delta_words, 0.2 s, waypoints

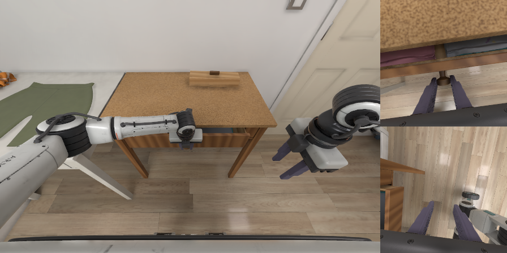R 295 417 179, 0 100 0, 0 0 -100, 50. L -17 578 352, 0 97 23, 100 0 1, 33. Base. Head 0 50. Camera 1300, 0 77 64, 100 0 0

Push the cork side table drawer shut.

R away 1 tipaway 0 L away 23 tipaway 1 close 33 B500500500 E501500
